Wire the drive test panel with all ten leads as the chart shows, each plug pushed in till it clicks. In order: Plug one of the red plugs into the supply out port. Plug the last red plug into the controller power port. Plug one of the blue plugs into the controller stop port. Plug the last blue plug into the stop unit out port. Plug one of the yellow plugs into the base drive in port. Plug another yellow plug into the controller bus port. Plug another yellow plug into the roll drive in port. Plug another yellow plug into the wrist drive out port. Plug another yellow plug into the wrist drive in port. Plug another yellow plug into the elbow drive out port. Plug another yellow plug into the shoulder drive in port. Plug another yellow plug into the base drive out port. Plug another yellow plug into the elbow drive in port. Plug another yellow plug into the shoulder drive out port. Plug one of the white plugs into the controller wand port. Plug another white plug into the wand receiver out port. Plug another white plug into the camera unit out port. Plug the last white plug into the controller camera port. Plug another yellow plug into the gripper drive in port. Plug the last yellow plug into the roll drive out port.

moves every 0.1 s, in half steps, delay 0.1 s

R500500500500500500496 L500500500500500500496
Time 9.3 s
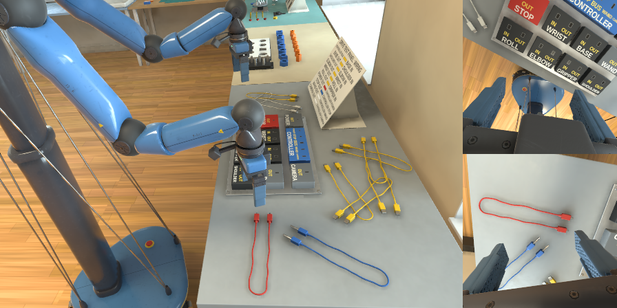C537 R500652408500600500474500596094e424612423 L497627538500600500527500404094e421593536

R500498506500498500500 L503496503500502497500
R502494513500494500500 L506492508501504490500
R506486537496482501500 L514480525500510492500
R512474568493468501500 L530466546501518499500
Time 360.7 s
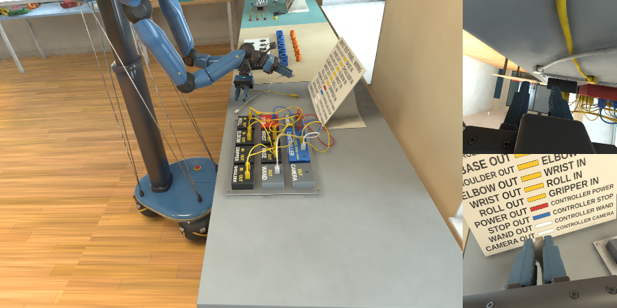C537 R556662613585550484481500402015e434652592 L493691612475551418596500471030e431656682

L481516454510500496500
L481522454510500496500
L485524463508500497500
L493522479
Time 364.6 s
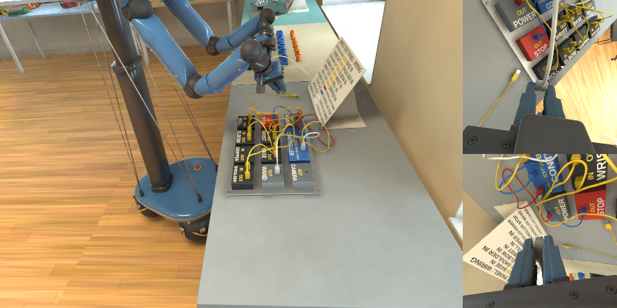C537 R535641531547580537412538528015e452637547 L525646603488576436431447450015e466638667

L540482502501546456500
R499500499 L540484502501546456500
L537486502502546458500
L533490504502540463500
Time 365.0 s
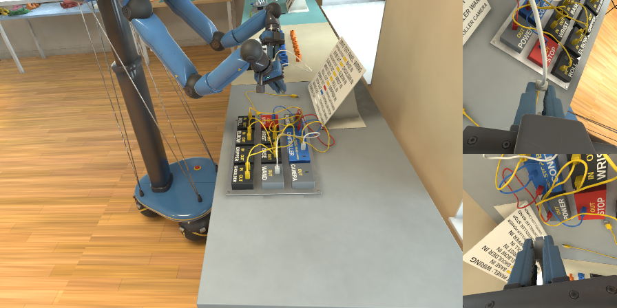C537 R535641531547580537412539527015e452637547 L535643604492579439405476481015e472632665

L528490503502534469500
L518492501501522479500
L508496500500512489500
hold
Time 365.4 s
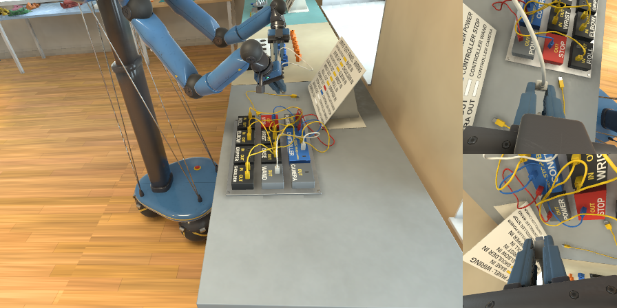C537 R535641531547580537412539527015e452637547 L541641604495581442400498506015e476628663

hold
hold
B500498500
B502491500
B504481500
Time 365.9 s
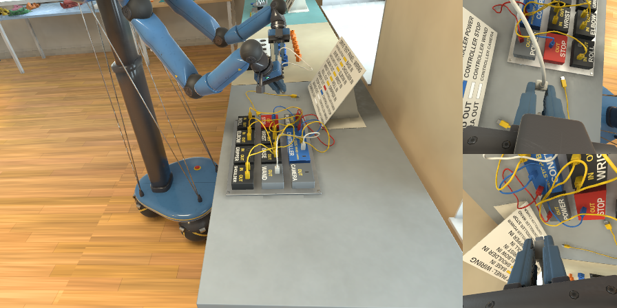C537 R535641531547580537412539527015e452637547 L541641604496581442400500508015e476628663

B506471500
R501504490503500500500 B508462500
B510454500
B511448500
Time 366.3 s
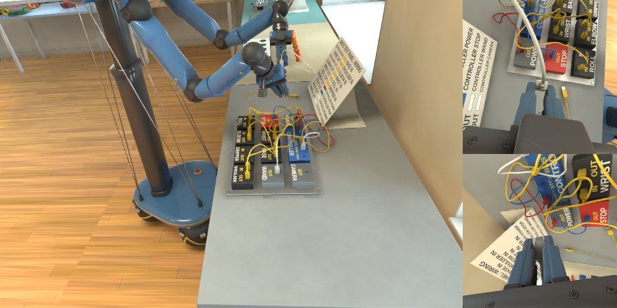C537 R536641520547580537412539527015e453637535 L543641593496581442400500508015e478628651

B511443500
B512440500
B513438500
B513437500
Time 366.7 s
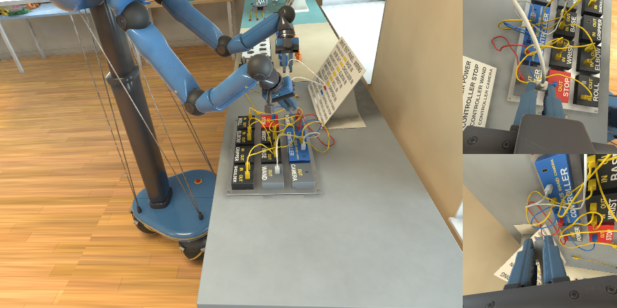C537 R540641494547580537412539528015e456637509 L546641567496581442400500508015e481628625

B512438500
B512442500
B511446500
B510453500
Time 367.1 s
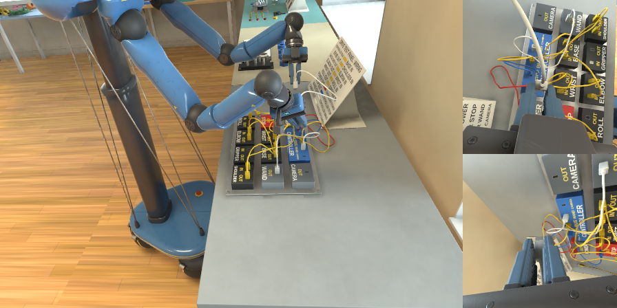C537 R543641465547580538412538528015e460637481 L549641538496581442400500508015e484628598

B508460500
B507468500
B505477500
R499498504 B503487500
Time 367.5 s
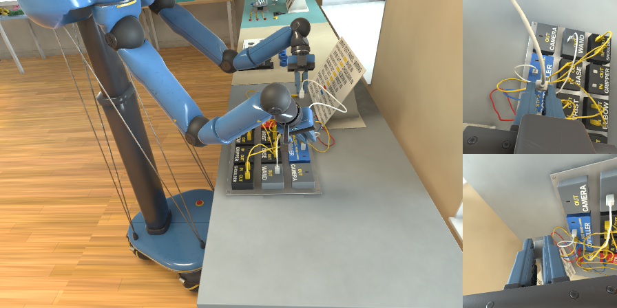C537 R545641446547580538412538528015e462637463 L552641519496582442400500508015e487628579

hold
hold
hold
hold
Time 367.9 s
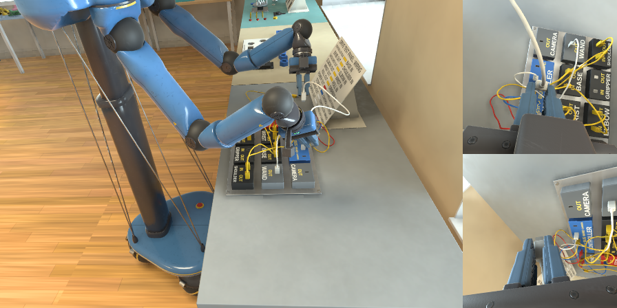C537 R546641443547580537412538528015e463637459 L552641516496581442400500508015e487628576

hold
hold
hold
hold
